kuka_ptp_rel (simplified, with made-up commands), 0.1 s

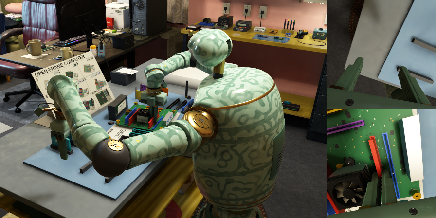R joints 110 34 -94 117 -120 106 -50, 438 -109 883, 0 0 -100, -99 -16 0, 5. L joints 134 76 -99 106 -128 135 -10, 442 421 1003, 0 0 -100, 17 -99 0, 63. Torso joints 197. Base. Camera -240 1085 1595, 42 -80 -44, -88 -47 2

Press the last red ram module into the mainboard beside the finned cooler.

R: PTP_REL {A1 -0.18, A2 -0.08, A3 -0.13, A4 -0.20, A5 -0.02, A6 -0.11, A7 -0.09}
R: GRIP(0.0)
L: PTP_REL {A1 -0.05, A2 -0.04, A3 -0.01, A4 -0.07, A5 0.02, A6 -0.06, A7 0.01}
